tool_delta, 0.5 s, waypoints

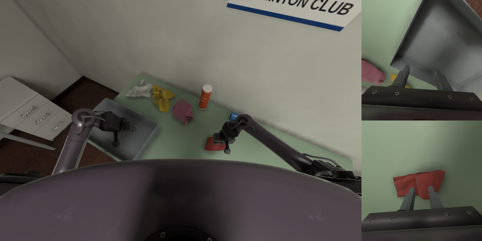R 244 751 231, 0 100 -1, -100 0 3, 30. L -297 642 280, 0 97 26, -100 0 0, 55. Base. Head 0 62. Camera 853, 0 88 47, 100 0 0

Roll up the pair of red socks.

R499522501516500504500 L500501500 B500500500
